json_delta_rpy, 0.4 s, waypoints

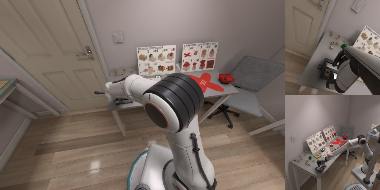R 427 541 60, -2 7 -100, 95 30 0, 15, tips 25 41 155, 25 91 157, 9 62 101, -14 57 90, -31 56 79. Base. Camera 13 184 721, 60 21 -77, 33 -95 0

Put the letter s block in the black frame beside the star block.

{"arm": {"position": {"x": 21.0, "y": -49.4, "z": 14.0}, "rotation": {"roll": -1.6, "pitch": -0.3, "yaw": -24.4}, "thumb": {"thumb_x": 0.1, "thumb_y": 0.1, "thumb_z": 0.0}, "index": {"index_x": -0.3, "index_y": -0.4, "index_z": -0.1}, "middle": {"middle_x": 0.0, "middle_y": -0.3, "middle_z": 4.2}, "ring": {"ring_x": 0.0, "ring_y": -0.1, "ring_z": 3.5}, "little": {"little_x": 0.9, "little_y": -0.2, "little_z": 3.0}}}
